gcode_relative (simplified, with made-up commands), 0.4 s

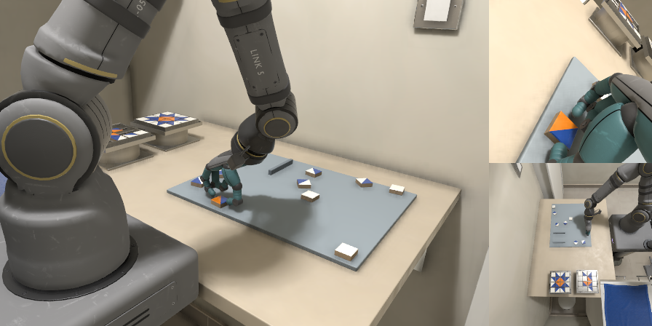R 362 30 13, 0 0 -100, 9 100 0, 22, tips 14 16 91, 14 63 92, 5 37 62. Base. Camera -129 -400 346, 74 57 -36, 62 -78 3

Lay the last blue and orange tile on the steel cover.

G91 G1 X0.0 Y0.0 Z-1.7 A0.0 B0.0 C0.0 S16.7
M100 (thumb) 0.0 6.1 0.0
M100 (index) 0.0 -6.1 0.0
